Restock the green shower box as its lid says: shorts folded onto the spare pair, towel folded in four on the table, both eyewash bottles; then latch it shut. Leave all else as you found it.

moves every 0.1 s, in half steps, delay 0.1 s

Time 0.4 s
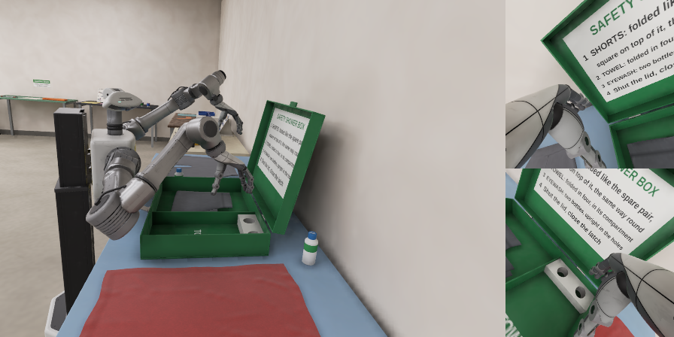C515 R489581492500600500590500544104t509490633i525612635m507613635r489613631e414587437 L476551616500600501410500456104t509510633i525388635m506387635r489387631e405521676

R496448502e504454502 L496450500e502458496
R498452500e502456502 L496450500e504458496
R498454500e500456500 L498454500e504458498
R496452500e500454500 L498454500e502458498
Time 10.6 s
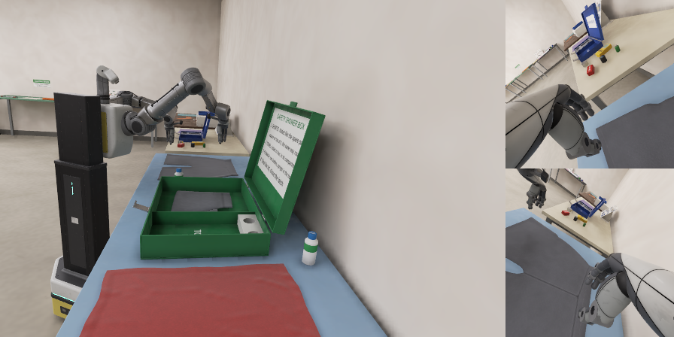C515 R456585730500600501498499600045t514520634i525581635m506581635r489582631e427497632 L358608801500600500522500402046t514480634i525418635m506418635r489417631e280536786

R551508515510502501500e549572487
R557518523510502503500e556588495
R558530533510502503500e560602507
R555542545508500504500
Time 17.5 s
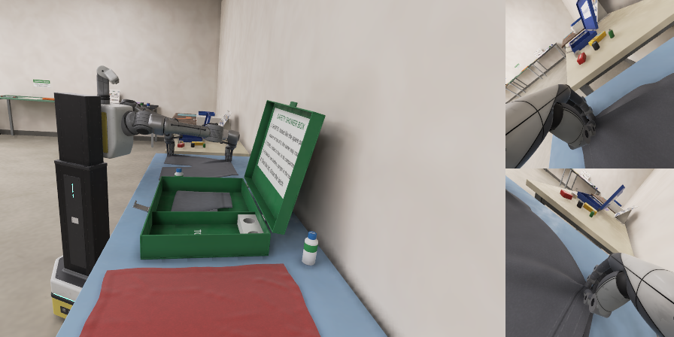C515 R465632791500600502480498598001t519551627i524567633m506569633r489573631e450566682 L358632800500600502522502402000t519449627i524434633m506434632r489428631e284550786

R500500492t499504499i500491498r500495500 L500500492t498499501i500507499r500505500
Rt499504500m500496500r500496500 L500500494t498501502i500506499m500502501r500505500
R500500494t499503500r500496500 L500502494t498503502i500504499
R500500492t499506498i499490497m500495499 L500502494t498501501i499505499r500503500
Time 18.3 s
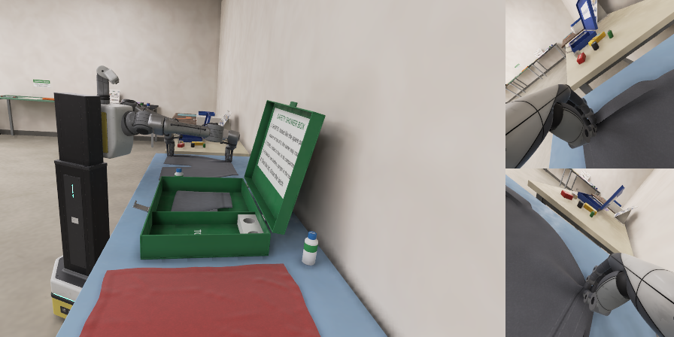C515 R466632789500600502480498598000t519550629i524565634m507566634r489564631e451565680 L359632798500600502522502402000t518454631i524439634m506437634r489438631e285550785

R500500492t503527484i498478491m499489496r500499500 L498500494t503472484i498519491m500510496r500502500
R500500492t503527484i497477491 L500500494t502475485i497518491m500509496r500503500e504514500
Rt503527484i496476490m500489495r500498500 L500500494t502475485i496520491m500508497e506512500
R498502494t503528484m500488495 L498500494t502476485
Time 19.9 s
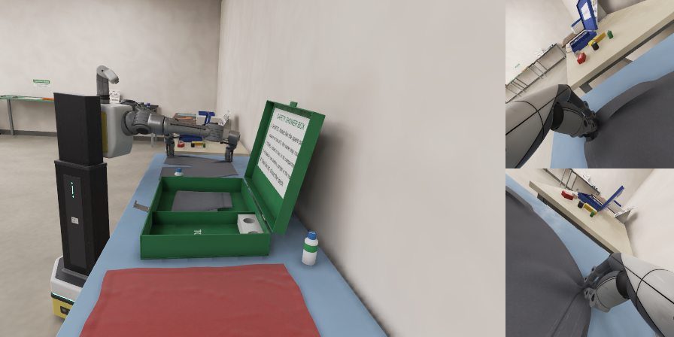C515 R466632787500600502480498598000t520555629i528564635m506560634r489558631e451565678 L359632796500600502522502402000t519449634i527442637m506449635r489449631e285550785

Rt503528482 Lt506460474
Rt503529482i494473487r500499500 Lt505461475
Rt503529482 Lt505463476m500503499
Rt503529482 Lt505463476
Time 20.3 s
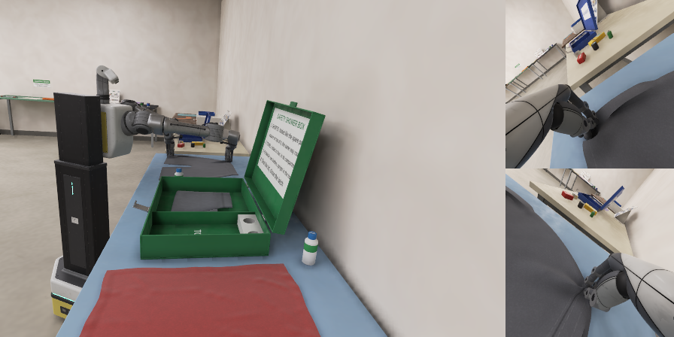C515 R466632787499600502480498598000t520555630i526564636m505560634r489556631e451565678 L359632796500600502522502402000t520444632i527441637m505460629r489449631e285550785

Rt503528481m501488494 L498500500t505464476
Rt503529481 L498492500t505464476
Rt503529481 L498486498t505464476
Rt503529481 L500480498t505464477
Rt503529481 L500478498t505464477
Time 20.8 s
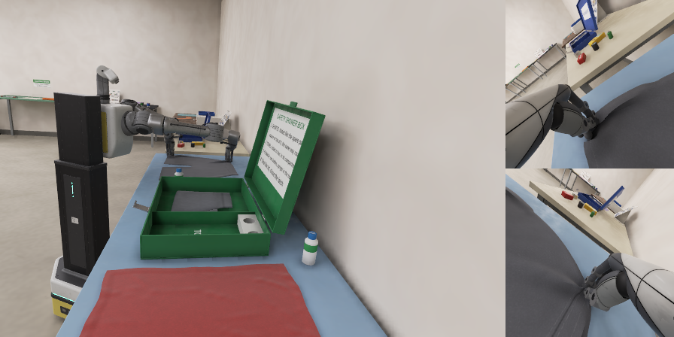C515 R466632787499600502480498598000t520555630i526564636m506560635r489556631e451564678 L359630796500600502522502402000t520444632i527440637m505460629r489449631e285550785

Rt503529481 L498478498t505464477
Rt503529481 L498480496t505464476
Rt503529481 L498480496t505465476
Rt503529481 L500484498t505465476
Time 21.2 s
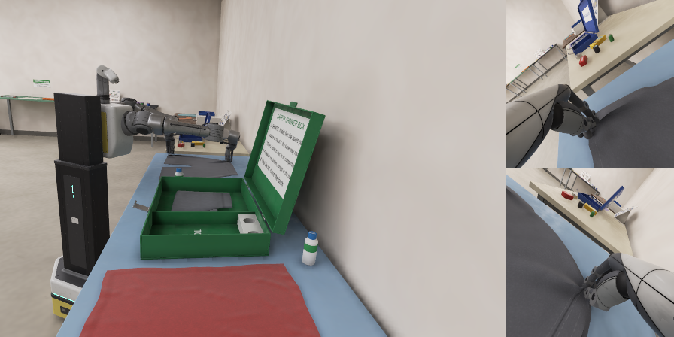C515 R466632787499600502480498598000t520555630i526564636m506560635r489556631e451564678 L359626795500600502522502402000t520443632i527440637m505460629r489449631e285547785

Rt503529481 Lt498510502i497506498m501485506r500496500
Rt503529481
Rt503529481
Rt503529481 Lt501497498i498509497m500496502
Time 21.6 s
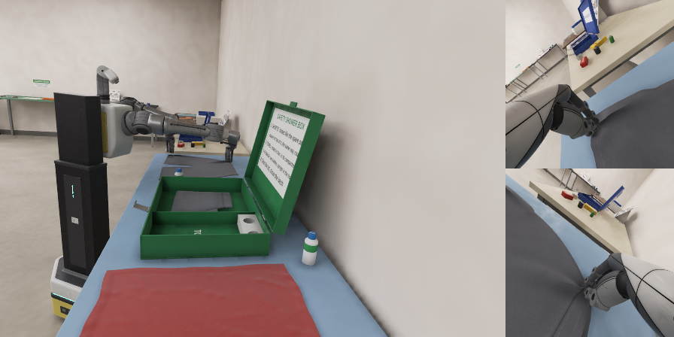C515 R466632787499600502480498598000t520555630i526564636m506560635r489556631e451564678 L360624795500600502522502402000t519449633i526441637m506452633r489446631e285546785

Rt503529481 Lt502491496i498511496m500498501
Rt503529481 Lt501495498i498509497m500497502
Rt503529481 Lt500502500i499505498m500495502
Rt503529481 Lt499503500i499504499
Rt503529481
R498502498t503529481 L498494496
R498496496t503529481 L500486492
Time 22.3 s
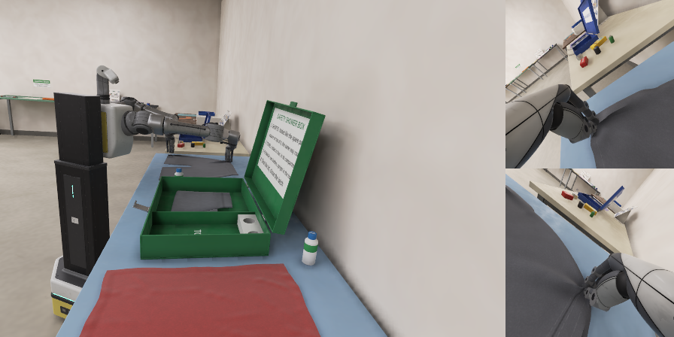C515 R466632787499600502480498598000t520555630i526564636m506560635r489556631e451564678 L360624795500600502522502402000t519450632i527442637m506451632r489445631e285546785

R498490494t503529481 L501478488
R498482492t503529481 L503472484
R498476492t503529481 L501468478498500500500i499503499
R498472492498500500500t503529481 L503464476
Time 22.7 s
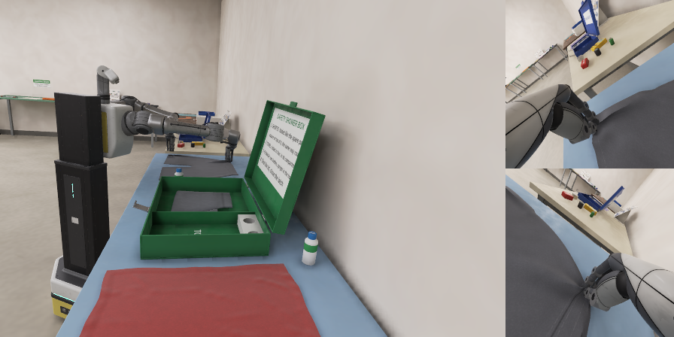C515 R466630786499600502480498598000t520555630i526564636m507560635r489556631e451563677 L360620793500600502522502402000t519451632i527442637m506450632r489445631e285543785

R500472492t503529481 L503462478m500495503
R500474492t503529481 L503464480t500502500
R498478492498500498500t503529481 L503470482
R498482494t503529481 L503474484498500500500
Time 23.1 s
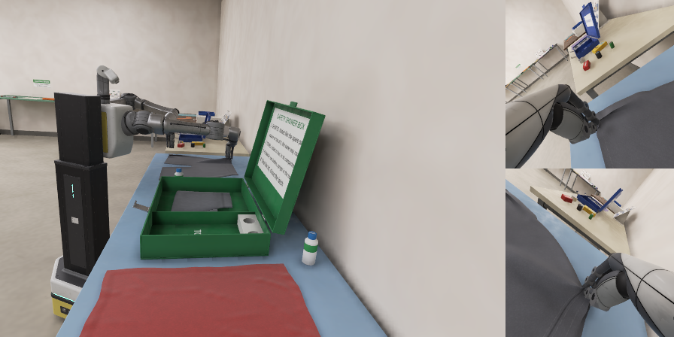C515 R466625785499600501480499598000t520555630i526564636m507560635r489556631e452561676 L361613788500600501522501402000t518451632i527442637m506450633r489445631e286539784

R498486496t503529481 L499482488
Rt503529481 L498490494
Rt503529481m499487494
Rt503529481
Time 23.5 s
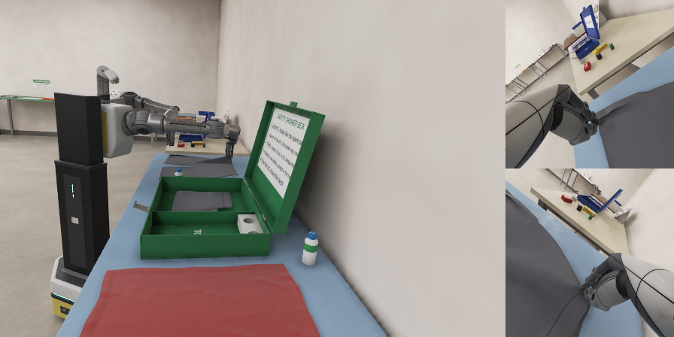C515 R466623784500600500480500598000t520555630i526564636m507560635r489556631e452559675 L362609786500600500522500402000t518453632i526443636m506446635r489445631e287536783

Rt503529481
Rt503529482 L498500502i499501500
Rt503529482 L499500510t499504501i500498500m500497500r499497500
Rt503529481i494472487 L497500516t499508501i501493501m500495500r500495500
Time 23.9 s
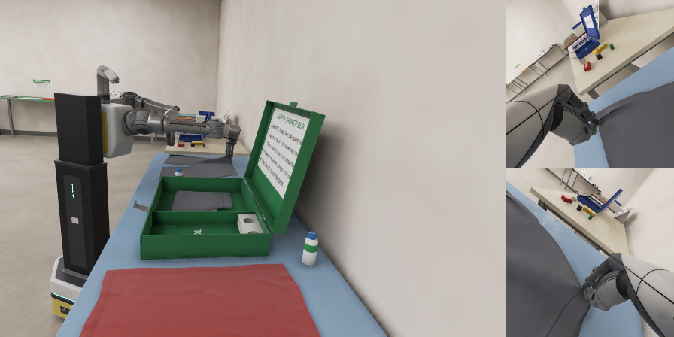C515 R466623784500600500480500598000t520555630i526564636m506560635r489556631e452559675 L362609787500600500522500402000t518453632i526443637m506446635r489445631e287536783

Rt503529481r500499500 L497502518502500500500t498512501i500492500m501490500r500491500
Rt503529481 L497504518t499506501i500494500m501496500r500496500
Rt503529481i493472487 L497506516t499505501i499494499m501495501r500495500
Rt503529481 L497506514i500497499m500498500r500498500
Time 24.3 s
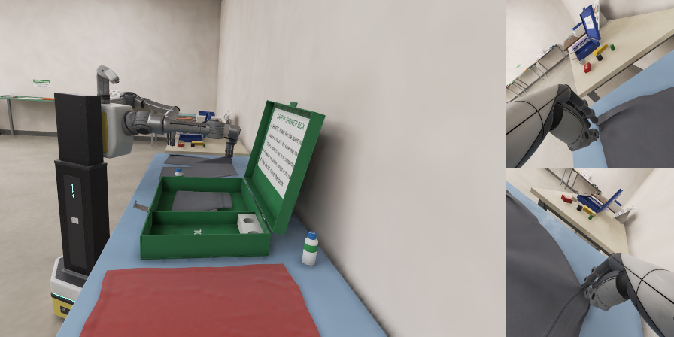C515 R466623784500600500480500598000t520555630i528564636m506560635r489555631e452559675 L362610791500600501522501402009t516463634i526437637m506438635r489437631e286537784

Rt503529481 L497508514t499504500i500494499m500494500r500495500
Rt503530481 L495508514t500502500i500498500m500497500r500498500
Rt503530480i494471486 L495510514t499504500i499495500m500495500r500495500
Rt503530480 L497510514502500500500t500502500i499498500r500497500
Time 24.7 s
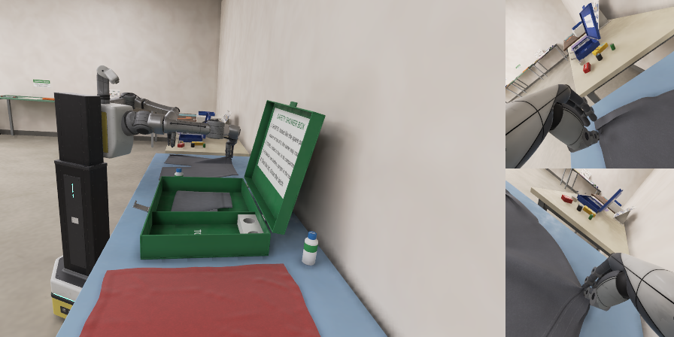C515 R466623784500600500480500598000t520555630i526564636m506560635r489555631e452559675 L362612794500600501522501402017t516466634i526432636m507433635r489433631e285538784

Rt503530480m500487493 L497512514t499505500i499495499m500494500r500494500
R498496498t503530480 L497512512t500502500i500499499m500498500r500498500
Rt503530480 L495512512t499504500i500496500m500496500r500495500
Rt503530480 L495514512r500498500
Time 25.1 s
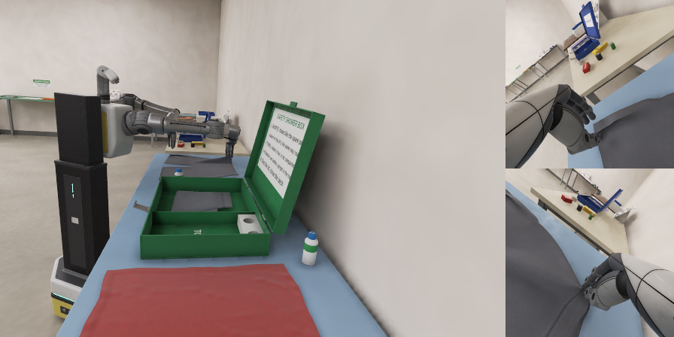C515 R467623784500600500480500598000t520555630i526564636m506560635r489555631e452559675 L362615797499600501522501402026t515470634i525429635m507428635r489428631e285540785

Rt503530480 L495516512t499505500i500494500m500494500r500494500
Rt503530480 L495518512t500502500i500498500m500498500r500498500
Rt503530480 L495520512502500500500t499505500i500496500m500495500r500495500
Rt503530480 L495522512t500502500i500498500m500498500r500498500
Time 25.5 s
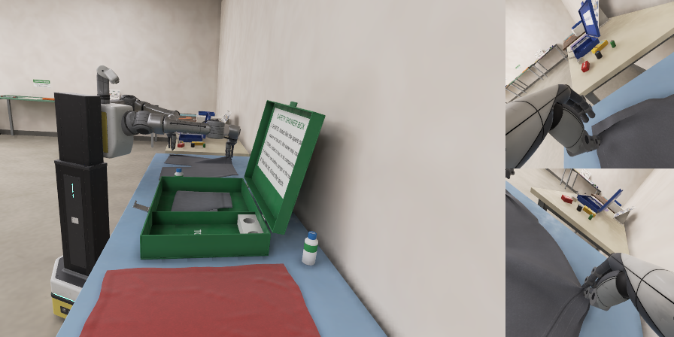C515 R466622784500600500480500598000t520555630i526564636m506560635r489555631e452559675 L361619800499600501522501402034t515474634i525424635m507424635r489423631e284542785

Rt503530480 L495524510t499505500i500495500m500495500r500495500
Rt503530480 L496526506t500502500i500498500m500498500r500498500
Rt503530480 L496526502t499505500i500495500m500496500r500496500
Rt503530480 L496524500t499507500i500493500m500494500r500494500e504524500
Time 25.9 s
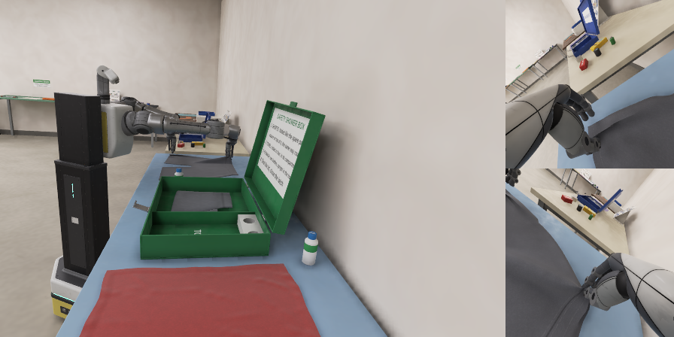C515 R466622784500600500480500598000t520555630i526564636m506560635r489555631e452559675 L361624803499600502522502402042t514478634i525420635m507420635r489419631e285546785

Rt503530480 L498522498t499508500i500492500m500492500r500492500e504528500
Rt503530480 L498522498t499506500e506526500
Rt503530480 L498522498e508520498
Rt503530480 L498520498
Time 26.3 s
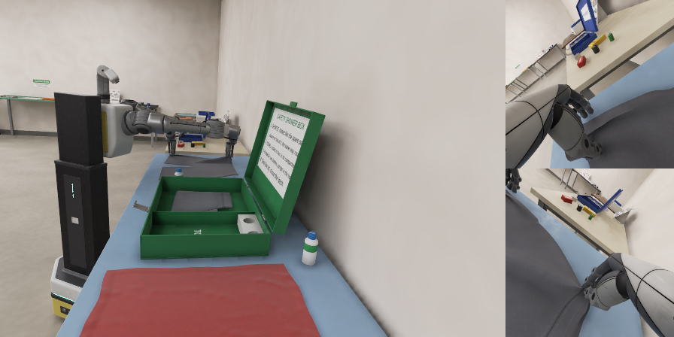C515 R466622784500600500480500598000t520555630i526564636m506560635r489555631e452559675 L361630803499600502522502402057t513486634i525412635m507412635r489412631e285550786

Rt503530480
Rt503530480
Rt503530480
Rt503530480
Rt503530480
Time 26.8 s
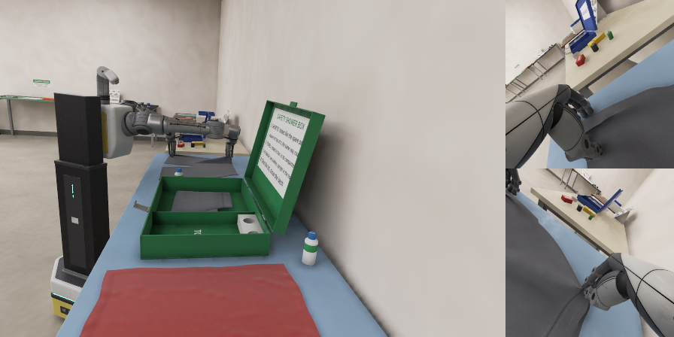C515 R466622784500600500480500598000t520555630i526564636m506560635r489555631e452560675 L361632803499600502522502402059t512487634i525412635m507411635r489411631e285551785

Rt503530480 Lt500498500r500503500
Rt503530480 Lt500493500i500503500m500501500r500506500
Rt503530480 L498502496t500498500i500501500r500501500
Rt503530480 Lt501496500i500504500m500504500r500502500
Rt503530480 Lt501496500i500505500m500505500r500503500
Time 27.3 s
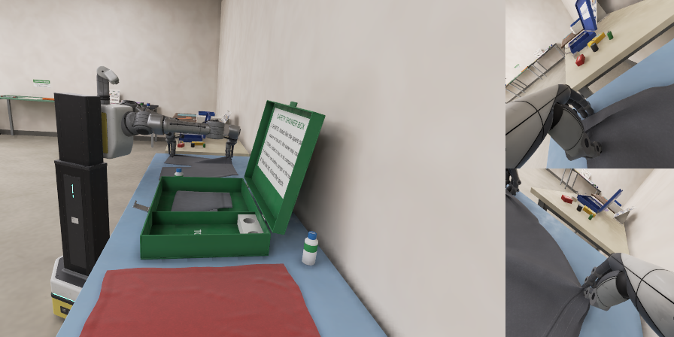C515 R466622784500600500480500598000t520555630i526564636m506560635r489555631e452560675 L361632802499600501522502402055t513484634i525413635m507412635r489414631e285551785

Rt503530480 Lm500505500
Rt503530480 L498502498t501496500i500505500m500505500r500505500
Rt503530480 Lt501496500i500504500m500505500
Rt503530480 L496502498t501496500i500505500m500505500r500505500
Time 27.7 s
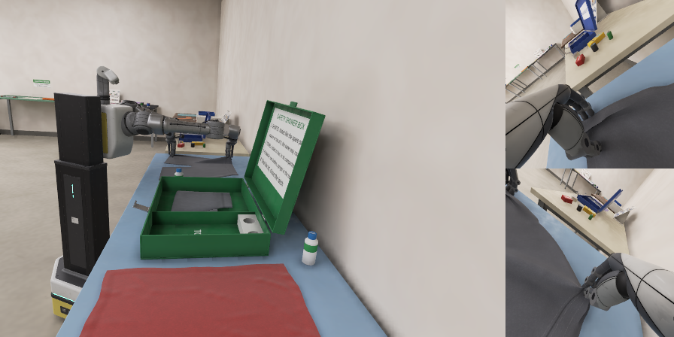C515 R466622784500600500480500598000t520555630i526564636m506560635r489555631e452560675 L361632802499600501522501402047t513482634i525419635m507419635r489419631e285551785

Rt503530480 L496502498t501496500m500504500
Rt503530480 L498502498t501496500i500505500m500505500r500505500
Rt503530480 L498502498504500500500t501495500
Rt503530480 L498502498t501493500i500505500m500505500r500505500
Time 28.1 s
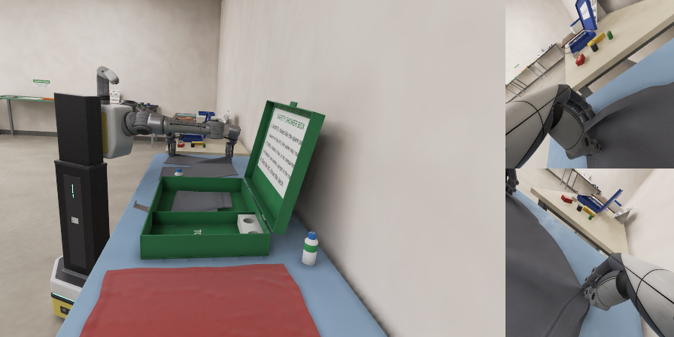C515 R466622784500600500480500598000t520555630i526564636m506560635r489555631e452560675 L361632802500600502522502402039t514480634i525425635m507425635r489424631e285551785

Rt503530480 Lt502490500
Rt503530480 L496504498t501485497i499509498m500505498r500505500
Rt503530480 L496504498t503469490i498518494m500510496r500506500
Rt503530480 L496502498502500502500t505458482i497525490m499514495r500506500
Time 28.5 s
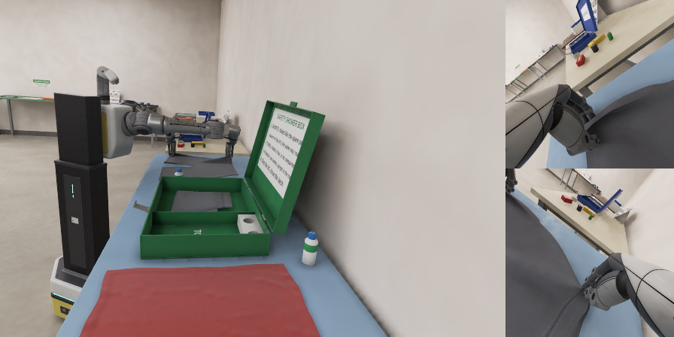C515 R467622784500600500480500598000t520555630i526564636m506560635r489555631e452560675 L361632801500600503522503402021t516469633i524432634m507430634r489430631e286551785

Rt503530480 Lt503467484i498520492m499512496r500505500
Rt503530480 L498496496504500500500t502475488m500509498r500505500
Rt503530480 L498498496t502474487i498519493m500509498r500505500
Rt503530480 L498498496t502473486i498520492m500511497r500505500
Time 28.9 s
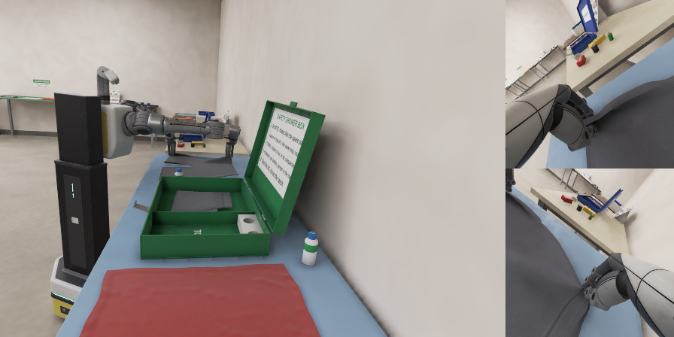C515 R466622784500600500480500598000t520555630i526564636m506560635r489555631e452560675 L361632801499600505522505402001t518455629i524439633m506437633r489437632e286551785

Rt503530480 L498498496502500500500t503471485i498522491m499512496r500505500
Rt503530480 Lt503470484i498523490m499513495r500504500
Rt503530480 Lt504469483i491521491m499515494r500504500
Rt503530480 L498500498502500500500t504468483i492522490m500515494r500504500
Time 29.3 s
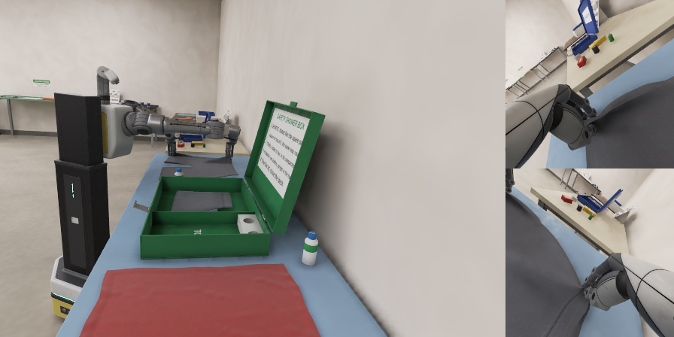C515 R467622784500600500480500598000t520555630i526564636m506560635r489555631e452560675 L361632801499600505522506403000t518455630i526440634m506439634r489442632e287551785

Rt503530480 Lt504468482i495525488m500514494
Rt503530480 Lt504467482i494525488m500515494r500503500
Rt503530480 Lt504466481
Rt503530480 Lt504466481i494526488m499515493r500502500
Rt503530480 L498500498t504465480i494526487m498516492
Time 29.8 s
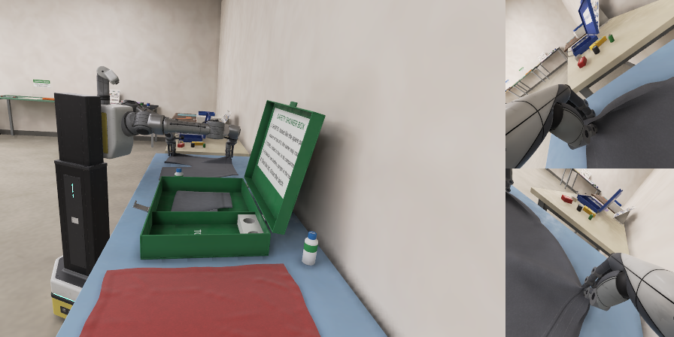C515 R466622784500600500480500598000t520555630i526564636m506560635r489555631e452560675 L361632801499600506522506403000t518455631i526441635m507441636r489447632e287551785

Rt503530480 Lt504464480r500502500
Rt503530480 Lt505464480i494527487
Rt503530480 L498500498t504465480i494527486
Rt503530480 Lt505464479i494528486
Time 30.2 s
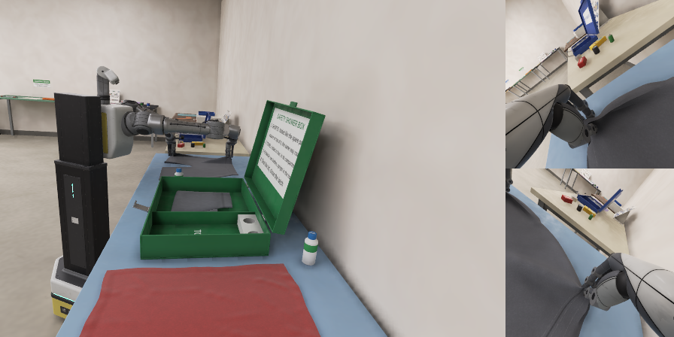C515 R467622784500600500480500598000t520555630i526564636m506560635r489555631e452560675 L361632801499600506522506403000t518455631i525441636m503445634r489449631e287551785

Rt503530480 Lt505464479
Rt503530480 Lt505464479
R496502500t503530480 Lt505464479m503512494
R496512502t503530480 Lt505464479
R496522506t503530480 Lt505464479i493529486
R497530510t503530480 Lt505464479
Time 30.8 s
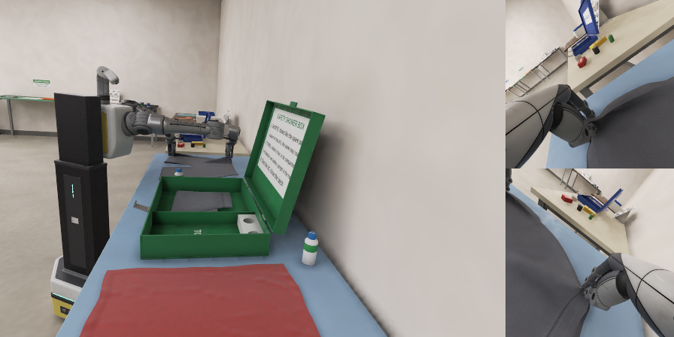C515 R466623784500600500480500598000t520555630i526564636m506560635r489555631e452561675 L361632801499600506522506403000t518454632i526441636m504446634r489449632e287551785

R497530510t503530480 Lt505463479m501513493
R496528508t503530480 Lt505463479
R496518506t503527483i494473487m499488494e495510518 Lt505463478i492529485
R496508506t500513493i496481492m500492496r500503500 Lt505463478
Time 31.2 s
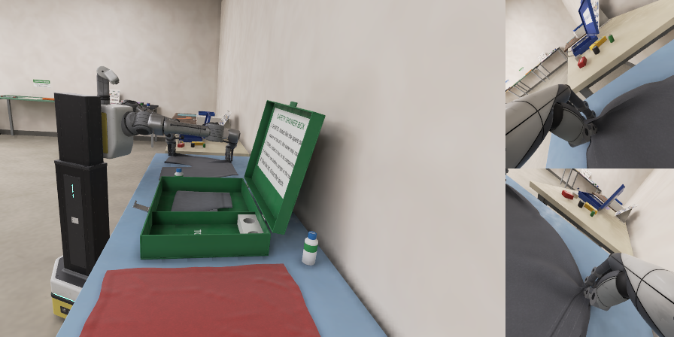C515 R466630786500600500480500598000t520555630i526564636m506560635r489555631e451564678 L361632801499600506522506403000t518454632i527441637m503446634r489450631e287551785

R496502504t498493502i497493497m500499499r500506500 Lt505463478
R496502504t497483504i498499499m501504500r500509500 Lt505463478
R496502504t497483505i498498499m500503501r500505500 Lt505463478
R496500504t497482503i499502499m501506500r500506500 Lt505463478
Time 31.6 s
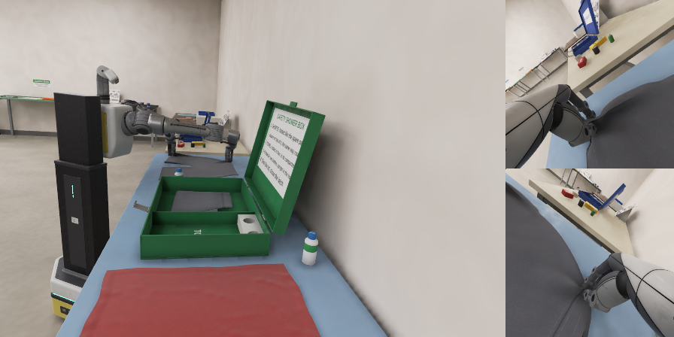C515 R466631788500600500480500598000t518548632i525563636m506561635r489561631e451565680 L361632801499600506522506403000t518454632i527441637m502447634r489450631e287551785

R496500504t498488502i499502500m500504501r500503500 Lt505463478
R496500504t498487501i499506500m500508501r500505500 Lt505463478
R496500504t499492501i500504501m500504501r500502500 Lt505463478
R496500504t498490500i500507500m500508500r500504500 Lt505463478
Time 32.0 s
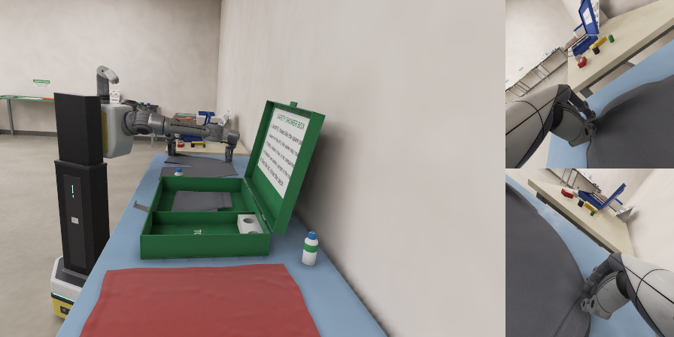C515 R466631789500600500480500598017t516533635i524565635m506566635r489566631e450565681 L361632801499600506522506403000t518454632i527441637m502447634r489450631e287551785

R496500504t499493500m500505500 Lt505463478
R496500504t499491499i500509500m500509500r500506500 Lt505463478
R496500504t499495499i500506500m500506500r500504500 Lt505463478
R498500504t499493499i501506500m500508500r500506500 Lt505463478
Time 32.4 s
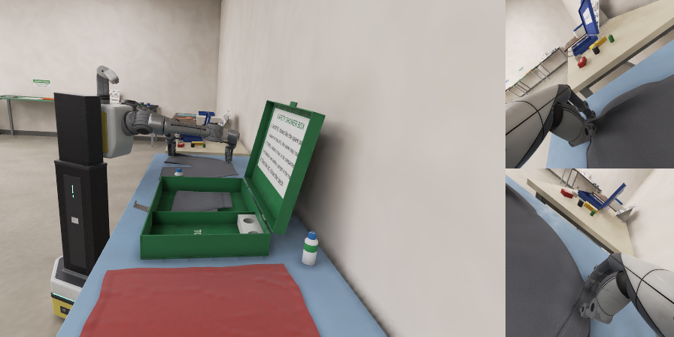C515 R465631790500600500480500598031t514525634i524572635m506573635r489571631e450565682 L361632801499600506522506403000t518454632i527441637m502447634r489450631e287551785

R498500504t499494500m500508501r500505500 Lt505463478
R496498504t499493500i501503500m500507500r500505500 Lt505463478
R496498504t499493500i500504500m500503500r500506500 Lt505463478
R496498504m500499500 Lt505463478
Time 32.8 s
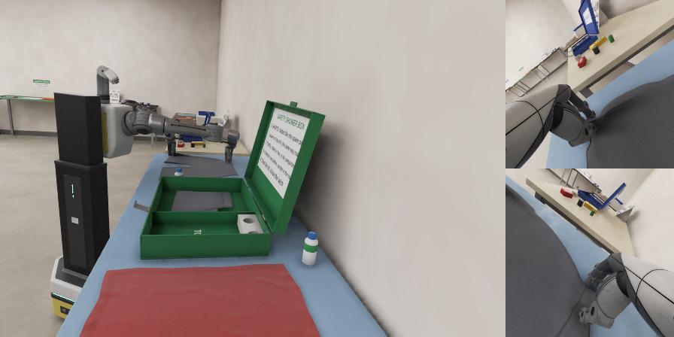C515 R465632791500600500480500598045t513519633i525578635m506582635r489577631e450566684 L361632801499600506522506403000t518454632i527441637m502447634r489450631e287551785

R496498504t499494500i500505500m500501500r500505500 Lt505463478
R496496502m500501500 Lt505463478
R496488502t499495500i500505500m500504500r500505500 Lt505463478
R498474504 Lt505463478
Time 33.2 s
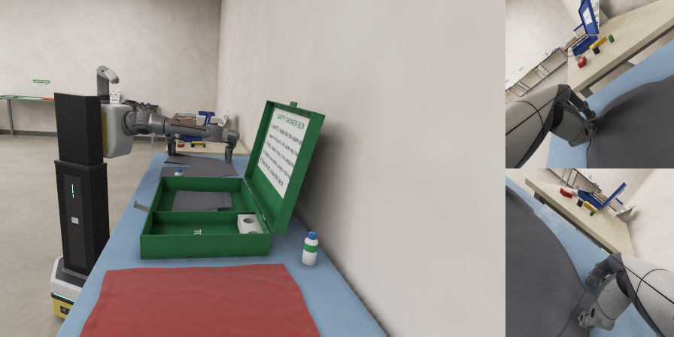C515 R465632793500600500480500598054t513513633i525583635m506584635r489583631e449566685 L361632801499600506522506403000t518454632i527441637m502447634r489450631e287551785

R499462510t500501500 Lt505463478
R497460516t501504500 Lt505463478
R495466518 Lt505463478
R495476520502500502500t500503500 Lt505463478
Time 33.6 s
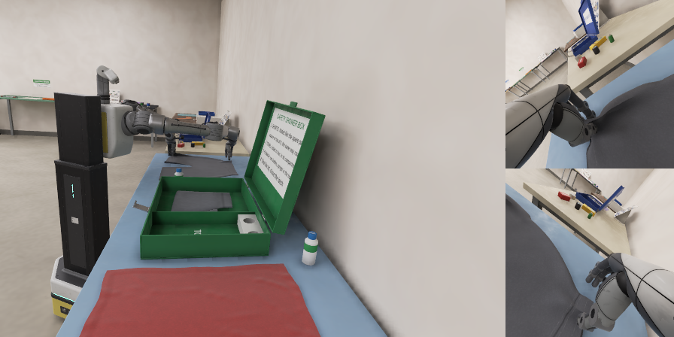C515 R465626795500600500480500598058t512512633i525586635m506586635r489587631e449564686 L361632801499600506522506403000t518454632i527441637m502447634r489450631e287551785

R497486514504500502500 Lt505463478
R496494506 Lt505463478
Lt505463478
Lt505463478
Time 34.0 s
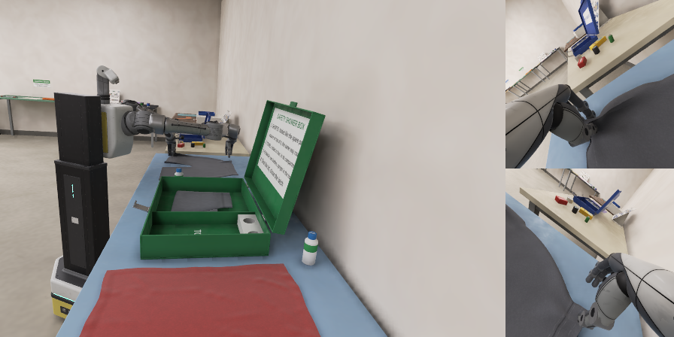C515 R465622798499600502480498598056t513515633i525586635m506586635r489587631e448563689 L361632801499600506522506403000t518454632i527441637m502447634r489450631e287551785

Lt505463478
R498500496 Lt505463478
R497502490 Lt505463478
R497506486 Lt505463478
R499512484 Lt505463478
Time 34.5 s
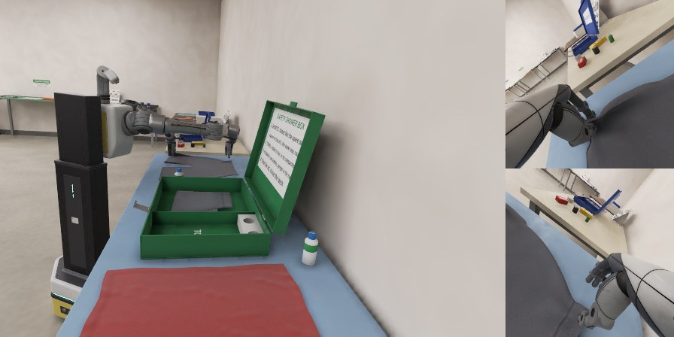C515 R464623797499600502480498598055t513515633i525586635m506586635r489587631e449564688 L361632801499600506522506403000t518454632i527441637m502447634r489450631e287551785

R499516488 Lt505463478
R498518494 Lt505463478
R496520498 Lt505463478
R498522498 Lt505463478
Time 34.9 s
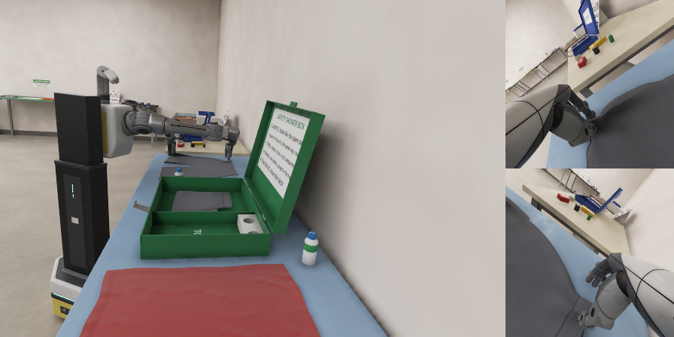C515 R465627795499600502480498598055t513515633i525586635m506586635r489587631e449565686 L361632801499600506522506403000t518454632i527441637m502447634r489450631e287551785

R498520498 Lt505463478
R498516498 Lt505463478
R498512498 Lt505463478
Lt505463478
